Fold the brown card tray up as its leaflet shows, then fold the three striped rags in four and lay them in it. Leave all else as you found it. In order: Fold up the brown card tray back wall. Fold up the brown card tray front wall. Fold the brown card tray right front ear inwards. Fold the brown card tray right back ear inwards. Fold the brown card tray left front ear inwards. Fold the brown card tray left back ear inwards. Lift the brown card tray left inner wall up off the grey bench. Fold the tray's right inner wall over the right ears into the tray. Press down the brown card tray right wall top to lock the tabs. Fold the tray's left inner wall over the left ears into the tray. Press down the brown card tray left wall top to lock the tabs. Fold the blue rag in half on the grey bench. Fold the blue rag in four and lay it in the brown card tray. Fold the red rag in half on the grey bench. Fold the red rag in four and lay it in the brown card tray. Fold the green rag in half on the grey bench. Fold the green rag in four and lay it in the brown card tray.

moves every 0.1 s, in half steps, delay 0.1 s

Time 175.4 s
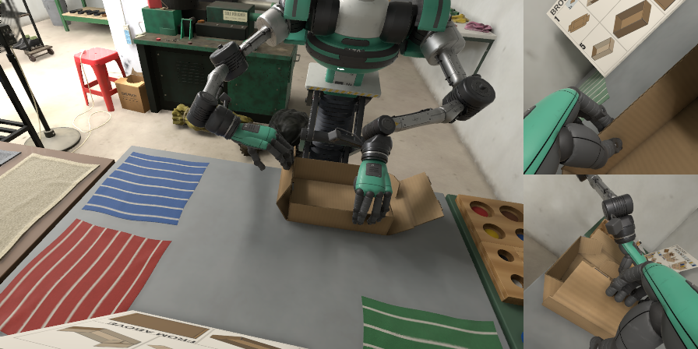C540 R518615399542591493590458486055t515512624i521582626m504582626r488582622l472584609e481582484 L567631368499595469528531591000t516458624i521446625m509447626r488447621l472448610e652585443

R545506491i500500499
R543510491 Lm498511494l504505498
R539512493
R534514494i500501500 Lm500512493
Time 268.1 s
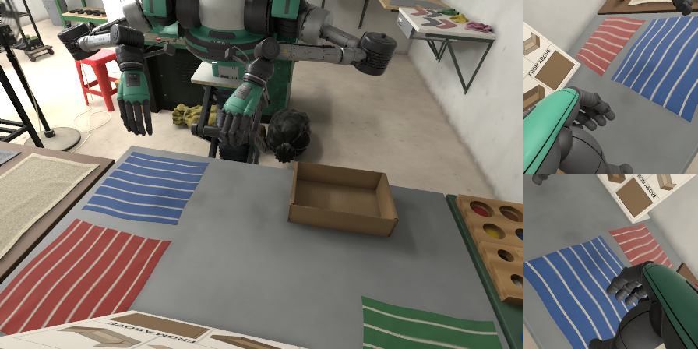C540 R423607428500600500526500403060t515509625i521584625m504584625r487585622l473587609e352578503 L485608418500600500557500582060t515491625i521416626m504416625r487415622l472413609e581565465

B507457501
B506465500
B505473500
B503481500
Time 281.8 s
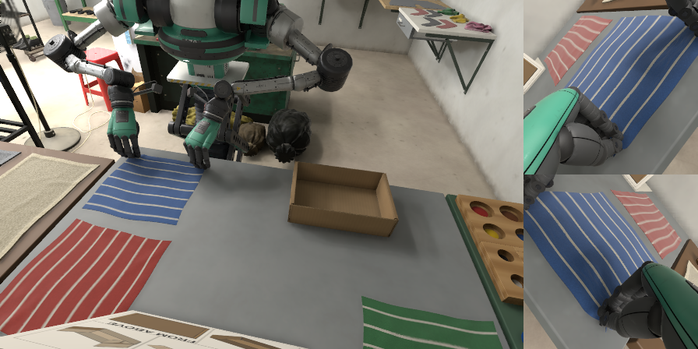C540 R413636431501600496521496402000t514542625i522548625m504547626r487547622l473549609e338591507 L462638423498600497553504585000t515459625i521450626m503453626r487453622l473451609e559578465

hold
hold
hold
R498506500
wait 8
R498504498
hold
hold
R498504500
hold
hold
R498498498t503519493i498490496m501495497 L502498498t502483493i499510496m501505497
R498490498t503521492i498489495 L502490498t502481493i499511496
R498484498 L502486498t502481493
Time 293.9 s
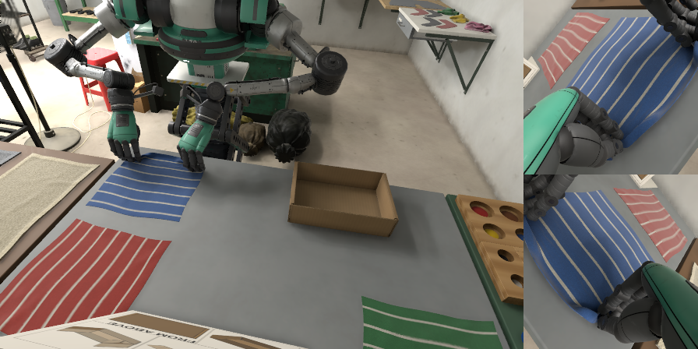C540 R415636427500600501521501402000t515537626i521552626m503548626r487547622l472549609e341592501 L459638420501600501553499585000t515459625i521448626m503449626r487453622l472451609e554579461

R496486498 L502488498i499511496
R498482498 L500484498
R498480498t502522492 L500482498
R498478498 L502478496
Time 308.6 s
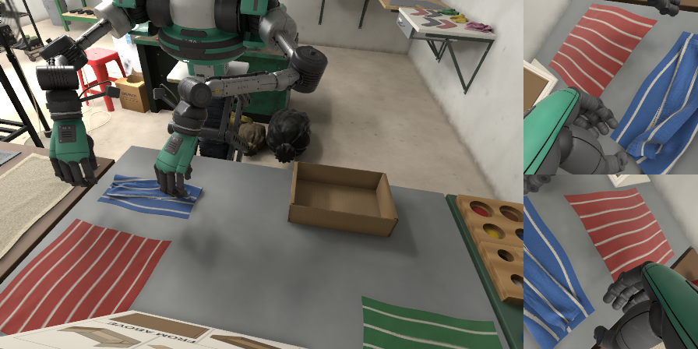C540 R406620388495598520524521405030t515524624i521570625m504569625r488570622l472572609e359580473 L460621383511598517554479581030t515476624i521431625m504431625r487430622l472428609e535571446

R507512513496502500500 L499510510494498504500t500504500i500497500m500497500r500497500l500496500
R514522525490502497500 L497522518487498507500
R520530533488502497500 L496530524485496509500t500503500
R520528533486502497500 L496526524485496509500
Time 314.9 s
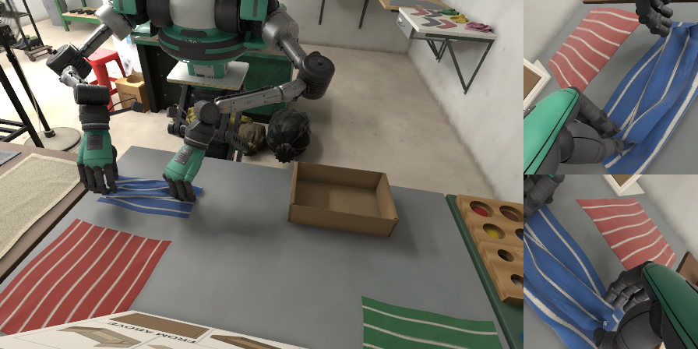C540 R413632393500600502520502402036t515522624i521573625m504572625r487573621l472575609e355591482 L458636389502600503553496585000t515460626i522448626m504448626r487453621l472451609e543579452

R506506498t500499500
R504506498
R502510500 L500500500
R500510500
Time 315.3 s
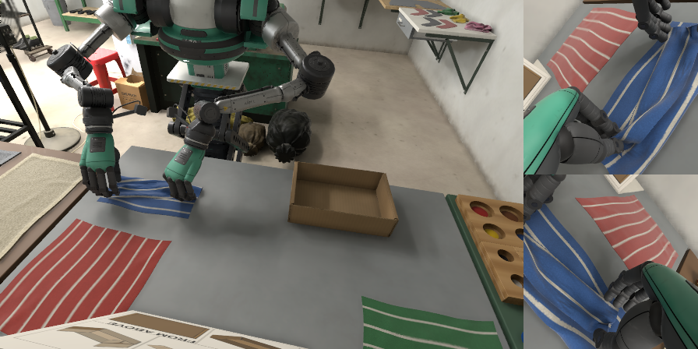C540 R414634393500600502518502402036t515521624i521573625m504572625r487574621l472575609e355591482 L458636389502600503553496585000t515460626i522448626m504448626r487453621l472451609e543578452

R500510500
R500510502
R500510502
R500506500
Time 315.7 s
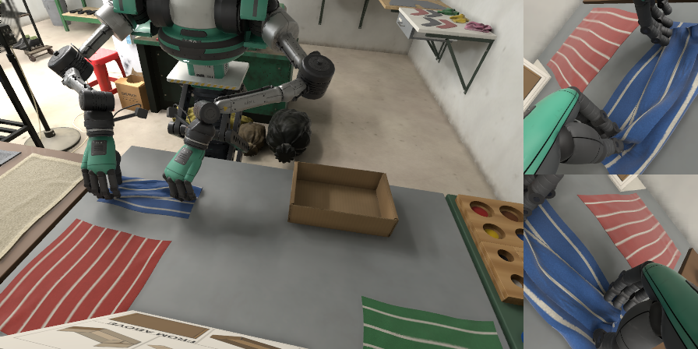C540 R414636393500600502518502402037t515521624i521573625m504572625r487574621l472575609e356591482 L458636389502600503553496585000t515460626i522448626m504448626r487453621l472451609e543578452

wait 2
Rt500503500i500498500m500498500r500498500l500497500
R500502498500502500500t500505500i500496500m500495500r500496500l500495500
R500502496i500496500r500496500l500495500
R500500496t500504500i500496500m500496500r500496500l500495500
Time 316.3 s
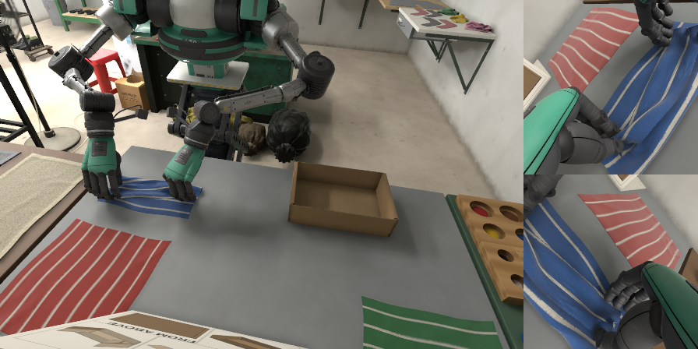C540 R414636392500600502518501402030t515524624i521570625m504569625r487571621l472571609e356592482 L458636389502600503553496585000t515460626i522448626m504448626r487453621l472451609e543578452

R500500496t500504500i500496500m500496500r500496500l500495500
R500500496t500504500i500496500m500496500r500496500l500495500
R500500496t500504500i500496500m500496500r500496500l500495500
R500500496t500504500i500496500m500496500r500496500l500495500
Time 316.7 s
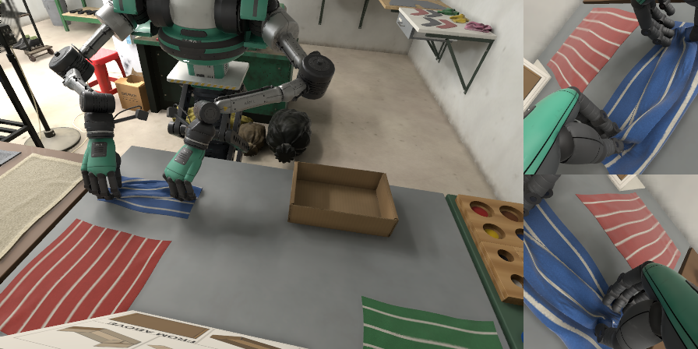C540 R414636392500600502517502402022t515528624i521566625m504565625r487567621l472566609e357591481 L458636389502600503553496585000t515460626i522448626m504448626r487453621l472451609e543578452

R500500496t500504500i500496500m500496500r500496500l500495500
R500500496t499504500i500496500m500496500r500496500l500495500
R500500496t499504500i500496500m500496500r500496500l500495500
R500500496t500505500i500495500m500496500r500496500l500495500
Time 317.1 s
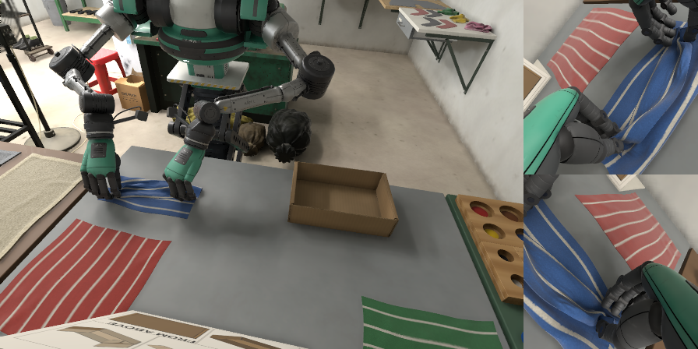C540 R414636391500600502517502402012t515533624i521561625m504560625r487561621l472559609e357591481 L458636389502600503553496585000t515460626i522448626m504448626r487453621l472451609e543578452

R500500496t500505500i500495500m500496500r500496500l500495500
R500500496t500506500i500495500m500495500r500496500l500495500
Rt500507499i500494499m500495500r500496500l500495500
Rt500508499i500494500m500495500r500496500l500495500
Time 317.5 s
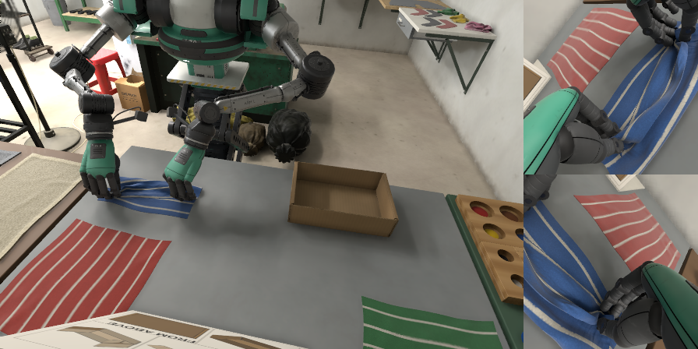C540 R414636390500600502517502402005t515536625i521556626m504555625r487557621l472553609e358591480 L458636389502600503553496585000t515460626i522448626m504448626r487453621l472451609e543578452

R500502500t500509499i500494500m500495500r500495500
Rt499503499i500493499m500494500r500495500
Ri500493498m500493499r500495500
Rt500510497i499494498m501497498r500495500
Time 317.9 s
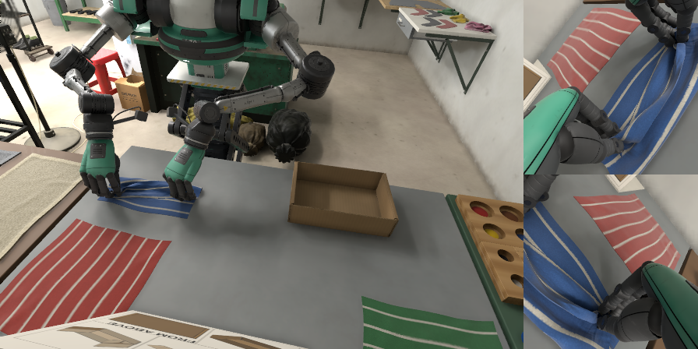C540 R415636390500600502517502402001t515536626i521552626m503553627r487552621l472549609e358591480 L458636389502600503553496585000t515460626i522448626m504448626r487453621l472451609e543578452

Rt500516496i499493498m501498498
Rt501519494i499493497m501497497
Rt501518495i499492497
Rm500496498
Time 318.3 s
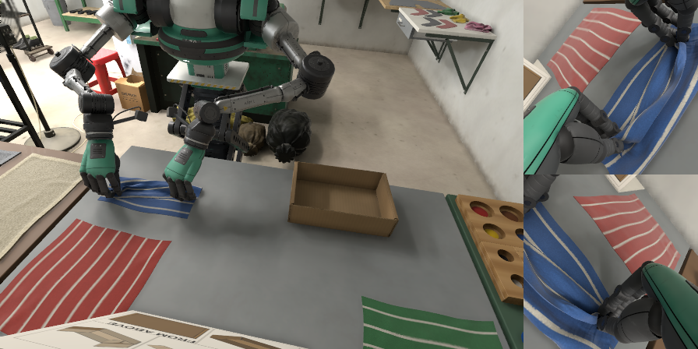C540 R415636390500600502517502402000t515536626i522551626m504552626r487547621l472549609e358591480 L458636389502600503553496585000t515460626i522448626m504448626r487453621l472451609e543578452

hold
R500500500t501521493i499491497m500495498 L500496500t501481493i499511496m500505497
R500492502t501522492i499490496 L500490500t501480493m500506497
R500484502m501494497 L500484500i498512496
R500478502 L500482502
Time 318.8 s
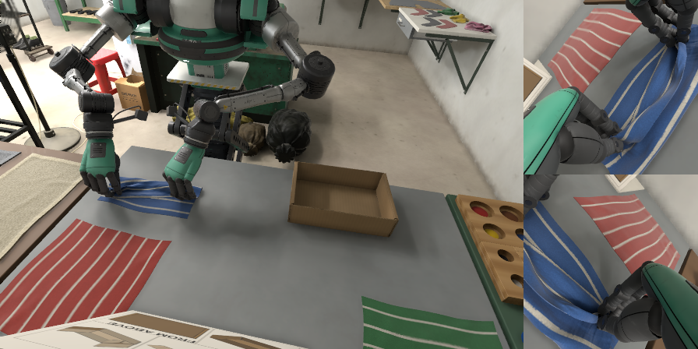C540 R415635390500600502517502402000t515537626i522552626m503552626r487547621l472549609e358591480 L458635389502600503553496585000t515460626i523448626m503449626r487453621l472451609e543578452

R500476504 L500482504
R500478504 L500484504
R501474510 L502478506
R505466522500498500500 L505470514498500500500
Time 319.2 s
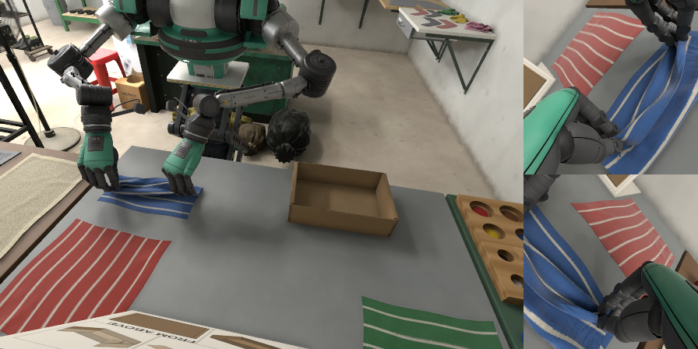C540 R415630391500600502517502402000t516537626i522552626m504552626r487547621l472549609e357590480 L458631390502600503553496585000t515460626i521448626m503449626r487453621l472451609e544577452

R506460534 L507462522
R505458538498496500500 L508460527498500502500
R505458538 L506458526498500502500
R505458538 L506460526
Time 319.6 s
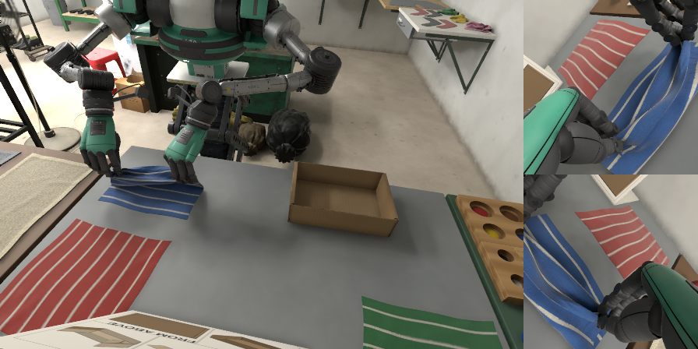C540 R416623397500600500519500402000t516537626i522552626m504552626r487547621l472549609e354588482 L459624394501600501553498585000t515460626i521448626m503449626r487453621l472451609e547575453

R508460537500498500500 L506460526498500500500
R506460536 L508460525498500502500
R506468530500498500500e486486505 L507468520
R503482516 L503484510
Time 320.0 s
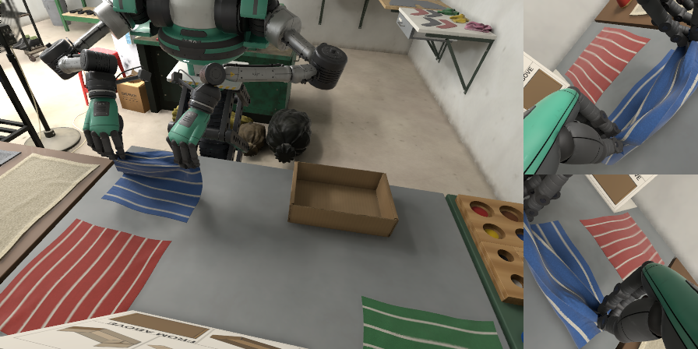C540 R417614405500600500520500402000t516537626i522552626m504552626r487547621l472549609e349586484 L461616399500600500553500585000t515460626i521448626m503449626r487453621l472451609e552572456

hold
hold
hold
hold
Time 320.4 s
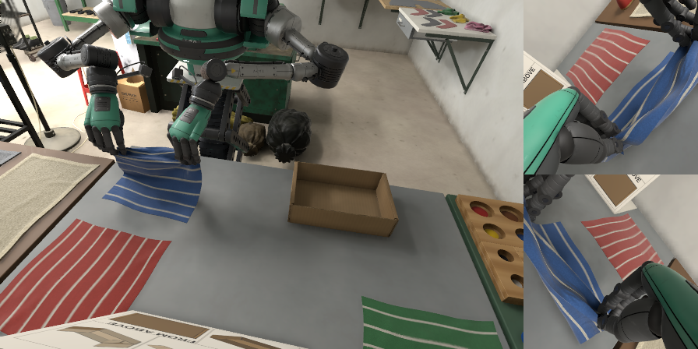C540 R417613406500600500521500402000t516537626i522552626m504552626r487547621l472549609e349585484 L461615400500600500553500585000t515460626i521448626m503449626r487453621l472451609e552572456

hold
hold
hold
R501478508500498500500 L503478508
R505454516 L507454514e510476501
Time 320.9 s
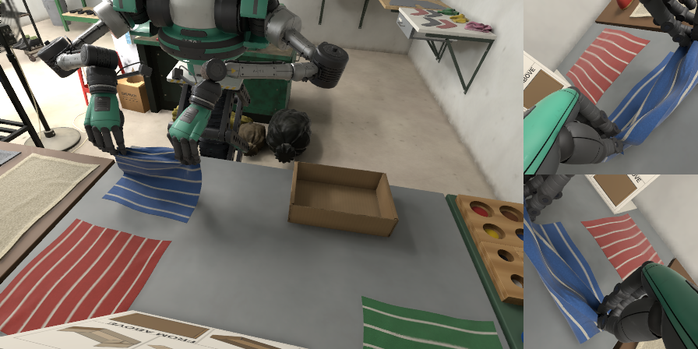C540 R417612406500600500521500402000t516537626i522552626m504552626r487547621l472549609e349585484 L461614400500600500553500585000t515460626i521448626m503449626r487453621l472451609e552571456

R507440520 L509440519500502500500
R507442520 L511444519
R507442518500498500500 L509444517500502500500
R507444518 L509444517
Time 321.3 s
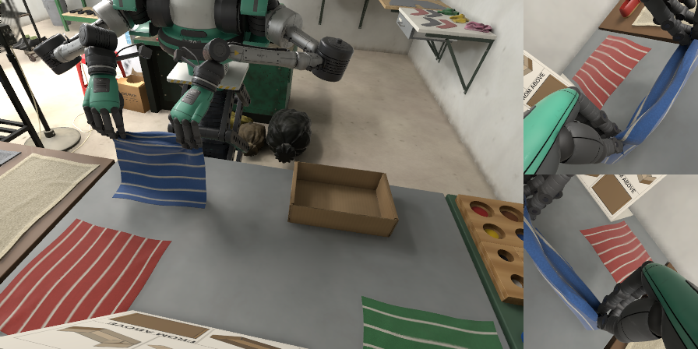C540 R418602409500600500522500402000t516537626i522552626m504552626r487547621l472549609e349583482 L462604403500600500553500585000t515460626i521448626m503449626r487453621l472451609e554567456

R509444519 L509442517500502500500
R509444521 L509442517
R507442520502498500500 L511444517
R507442520 L511444517500502498500
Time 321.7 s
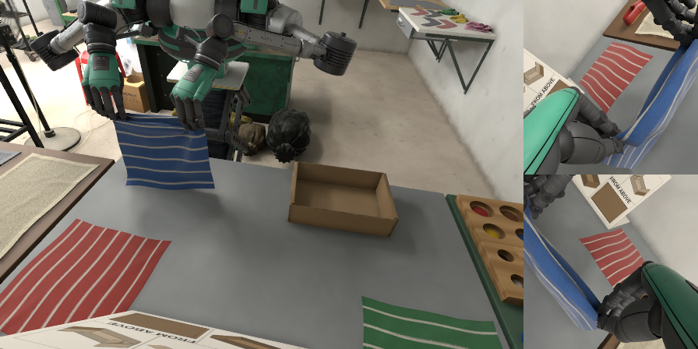C540 R420589414500600500523500403000t516537626i522552626m504552626r487547621l472549609e349578479 L464591407500600500554501584000t515460626i521448626m503449626r487453621l472451609e556563457

R507442518500498500500e503470486 L509444517
R507444518 L509442519
R505444518 L509444519502502500500
R507448520 L509448517
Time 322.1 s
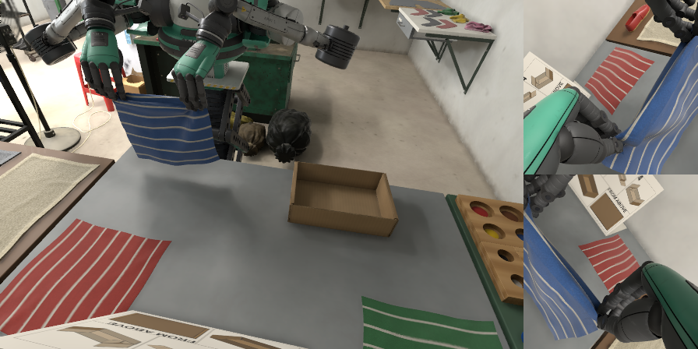C540 R421578418500600500524500403000t516537626i522552626m504552626r487547621l472549609e350572476 L466579410500600500555500583000t515460626i521448626m503449626r487453621l472451609e556558457

R505464512 L505466508
hold
L500500500500500500500
R498500500500498500500 L500500500
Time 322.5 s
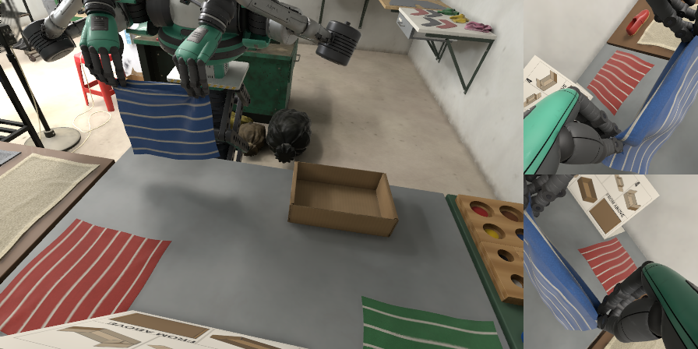C540 R422573419500600500524500403000t516537626i522552626m504552626r487547621l472549609e351570475 L467575411500600500556500583000t515460626i521448626m503449626r487453621l472451609e556557457

hold
hold
hold
hold
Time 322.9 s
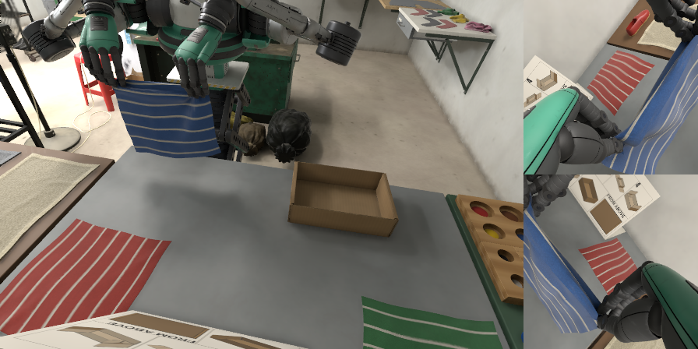C540 R422573419500600500525500403000t516538626i522552626m504552626r487547621l472549609e351570475 L467575411500600500556500583000t515460626i521448626m503449626r487453621l472451609e556557457

hold
hold
hold
hold
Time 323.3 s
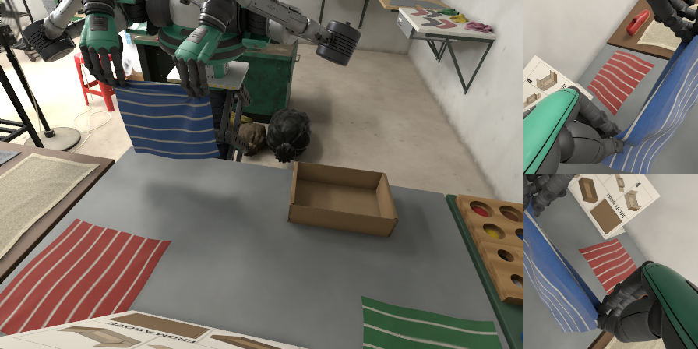C540 R422573419500600500525500403000t516538626i522552626m504552626r487547621l472549609e351570475 L467575411500600500556500583000t515460626i521448626m503449626r487453621l472451609e556557457

hold
hold
hold
hold
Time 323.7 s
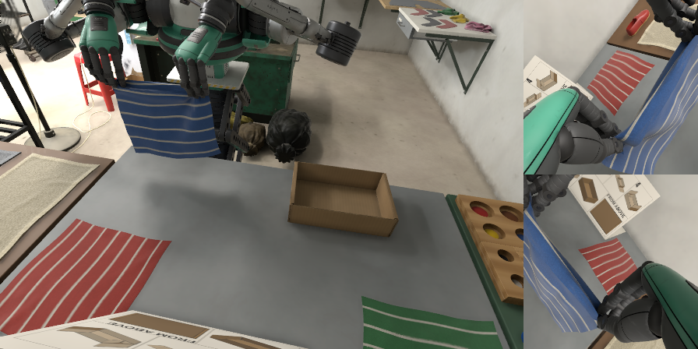C540 R422573419500600500525500403000t516538626i522552626m504552626r487547621l472549609e351570475 L467575411500600500556500583000t515460626i521448626m503449626r487453621l472451609e556557457

hold
hold
hold
hold
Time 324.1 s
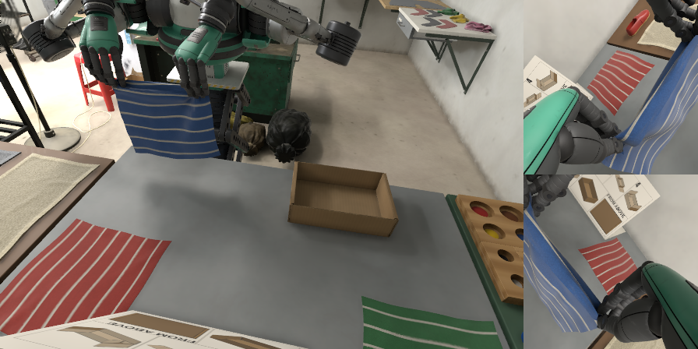C540 R422573419500600500525500403000t516538626i522552626m504552626r487547621l472549609e351570475 L467575411500600500556500583000t515460626i521448626m503449626r487453621l472451609e556557457

hold
R500516498 L500516498
R498532494 L498532494
R499544492 L499544492
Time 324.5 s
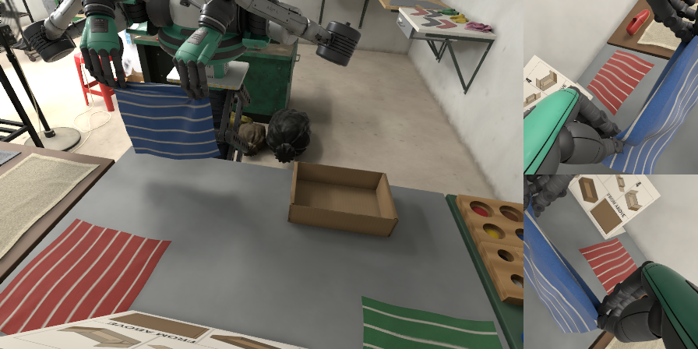C540 R422576419500600500525500403000t516538626i522552626m504552626r487547621l472549609e351572476 L467578411500600500556500583000t515460626i521448626m503449626r487453621l472451609e557558457

R497542490 L499542490e508508507
R497536486 L497536484
R495528478 L497526478
R496524474 L496524474
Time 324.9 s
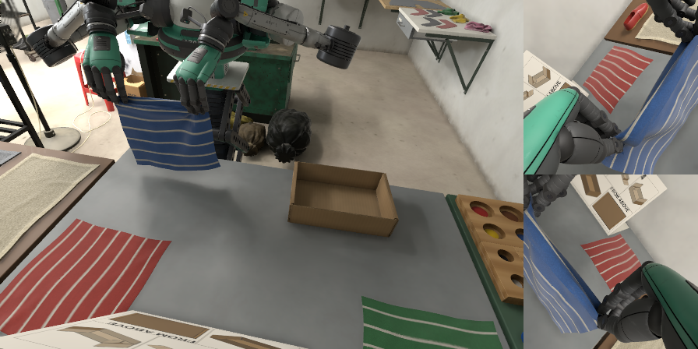C540 R421584416500600500525500403000t516538626i522552626m504552626r487547621l472549609e350575478 L466586408500600500556500583000t515460626i521448626m503449626r487453621l472451609e557560458

R496524474 L496524474
R496524474 L496524472
R494524474 L496522474
R494524474 L496524474
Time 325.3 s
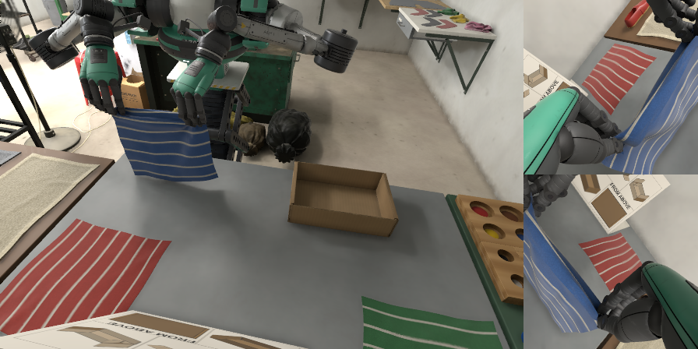C540 R420589410500600500525500403000t516538626i522552626m504552626r487547621l472549609e351577478 L465591402500600500556500583000t515460626i521448626m503449626r487453621l472451609e555562456

R494524474 L496522474
R496524474 L494522474
R496524474 L496524472
R494524474 L496524474
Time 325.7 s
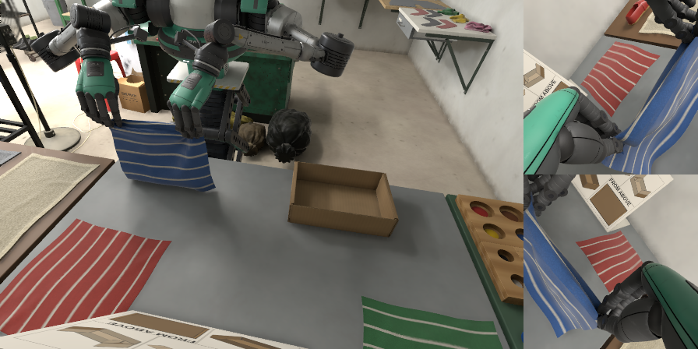C540 R419594405500600500525500403000t516538626i522552626m504552626r487547621l472549609e352579477 L464596396500600500556500583000t515460626i521448626m503449626r487453621l472451609e553564455

R496522474 L496524474
R496522474 L496522474
R496524474 L496524472
R494526474 L496524474
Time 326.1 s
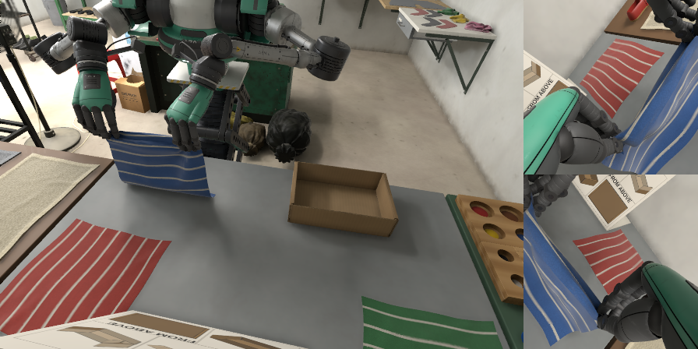C540 R419599399500600500525500403000t516538626i522552626m504552626r487547621l472549609e354580477 L463601391500600500556500583000t515460626i521448626m503449626r487453621l472451609e550566453

R494526474 L496526474
R494526474e506500496 L496526474
R496526474 L496526472
R496526474 L496526472
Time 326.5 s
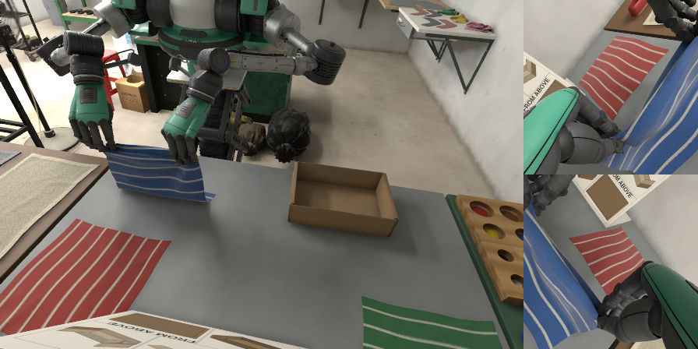C540 R417604393500600500525500403000t516538626i522552626m504552626r487547621l472549609e355581476 L462606385500600500556500583000t515460626i521448626m503449626r487453621l472451609e547568451

R494528474 L496528474
R494526472 L496528474
R494526474 L496526474
R496528474 L496528474
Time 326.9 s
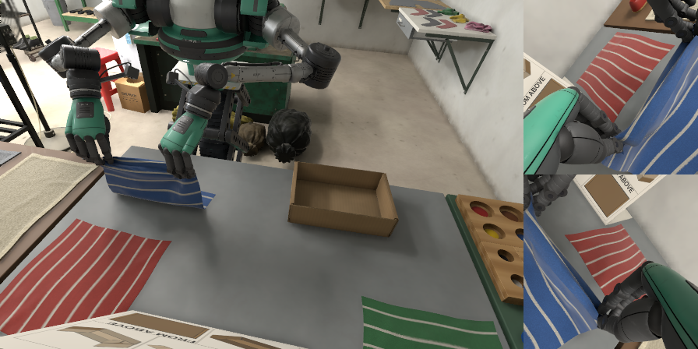C540 R417610388500600500525500403000t516538626i522552626m504552626r487547621l472549609e357582475 L461612380500600500556500583000t515460626i521448626m503449626r487453621l472451609e544571450

R494530474 L496530474
R496532474 L496532474
R496530476 L496530476
R497520486 L497520484e490500495
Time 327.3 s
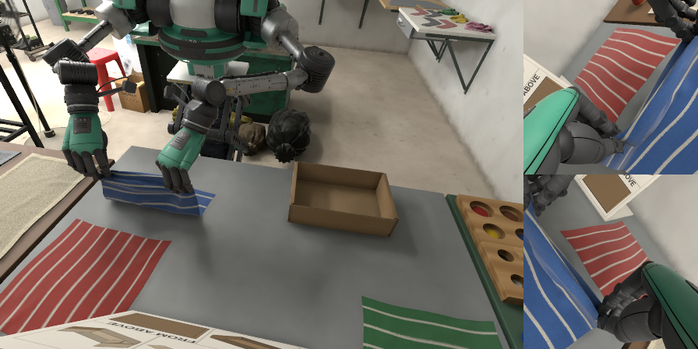C540 R416617383500600500525500403000t516538626i522552626m504552626r487547621l472549609e360584474 L460618375500600500556500583000t515460626i521448626m503449626r487453621l472451609e540573448

hold
hold
hold
R500498500
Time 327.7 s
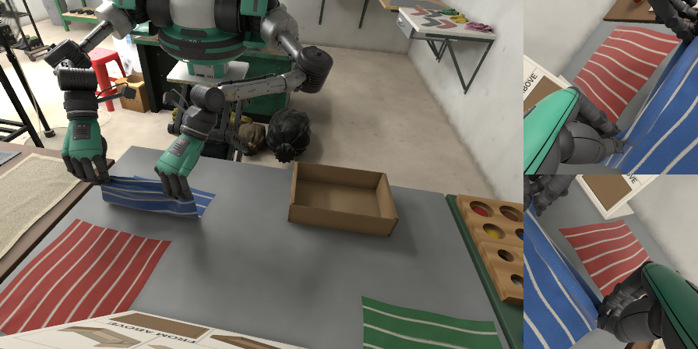C540 R416618382500600500525500403000t516538626i522552626m504552626r487547621l472549609e361584474 L460619374500600500556500583000t515460626i521448626m503449626r487453621l472451609e540572448

hold
R503502508 L504502506
R508510527500502500500 L509508517500502500500
R513516539500504500500 L512514525500504500500
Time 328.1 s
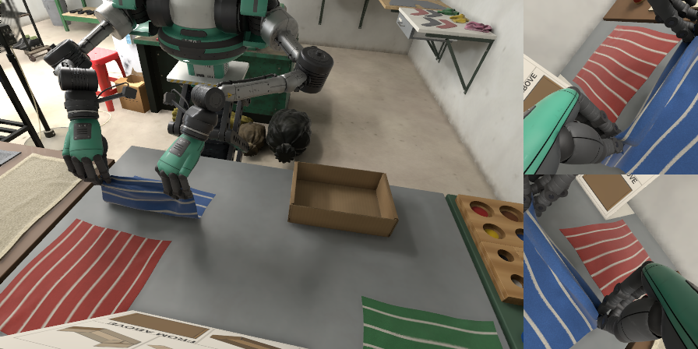C540 R416618384500600500524500403000t516538626i522552626m504552626r487547621l472549609e360585475 L461620375500600500556500583000t515460626i521448626m503449626r487453621l472451609e541573449

R515518543500506500500 L514514527500504500500
R513520539 L512516527500504500500
R512520535500504500500 L514520525500504500500
R510520529 L514524525500504500500
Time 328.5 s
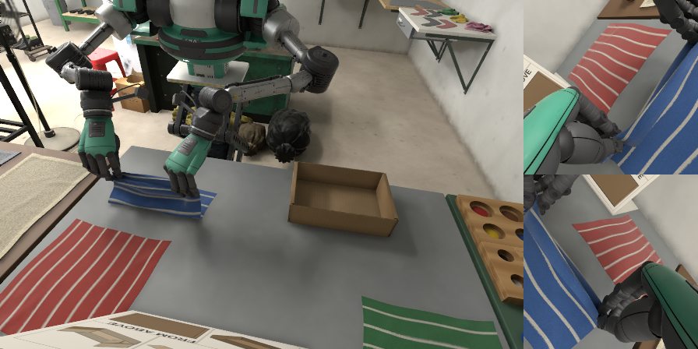C540 R419622392501600500521499402000t516538626i522552626m504552626r487547621l472549609e358588478 L464624380500600500558500581000t515460626i521448626m503449626r487453621l472451609e545574452

R510520527 L514526525
R510522527 L512526525500502500500
R510520527502502500500e491506509 L513524523
R507520522 L509522519
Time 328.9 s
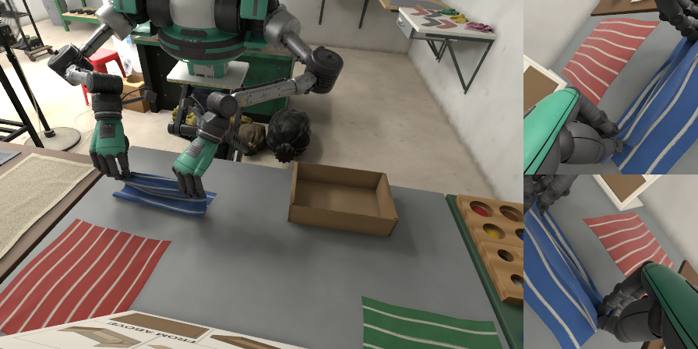C540 R421626397500600500520500402000t516538626i522552626m504552626r487547621l472549609e356590481 L466629385500600500560500580000t515460626i521448626m503449626r487453621l472451609e549575455

R507520518 L507520513
R505522516500502500500 L505518508
R505520514 L505518510
R505520514 L505518510
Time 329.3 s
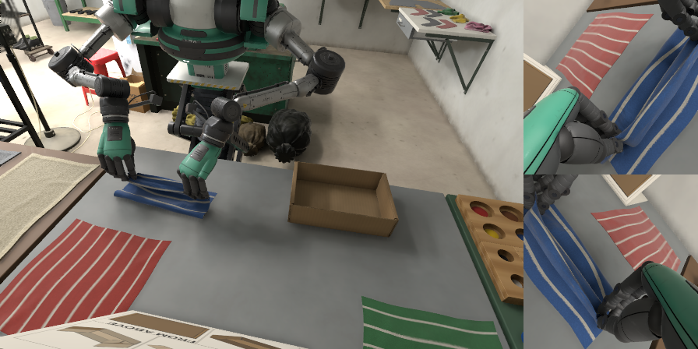C540 R422631400500600500518500402000t516538626i522552626m504552626r487547621l472549609e356592483 L467633388500600500560500580000t515460626i521448626m503449626r487453621l472451609e551577457

R505520514 L505518510
R505518512500502500500 L504514506
hold
L502502500
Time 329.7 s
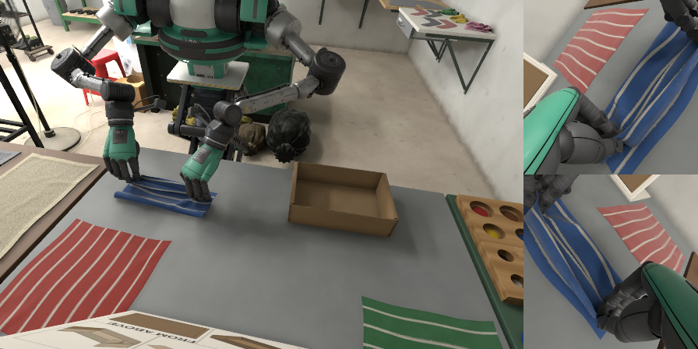C540 R423634403500600500518500402000t516538626i522552626m504552626r487547621l472549609e356594484 L468636389500600500560500580000t515460626i521448626m503449626r487453621l472451609e552578458

hold
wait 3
R495486490 L497486492
R491472479 L493474484
R490464471 L491464477
